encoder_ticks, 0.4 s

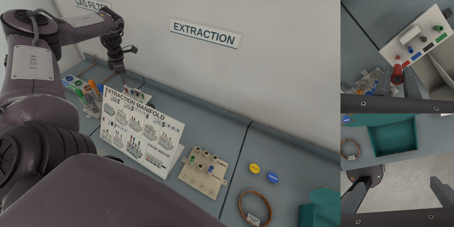R joints 9 142 -11 102 -77 51 99, 352 -485 478, 0 0 -100, 0 -100 0, 110. L joints 113 64 -136 57 -74 22 -133, 472 604 221, 0 0 -100, -58 -82 0, 19. Torso joints 883. Base. Head 36 52. Camera 116 45 727, 50 36 -79, 59 -81 0
2146,3668,1922,3213,1167,2624,3172,110,3333,2777,503,2692,1205,2296,529,19,883,0,0,2048,2457,2639

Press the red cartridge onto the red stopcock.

2138,3671,1929,3209,1167,2627,3174,110,3280,2776,533,2672,1226,2294,525,0,882,0,0,2048,2456,2639
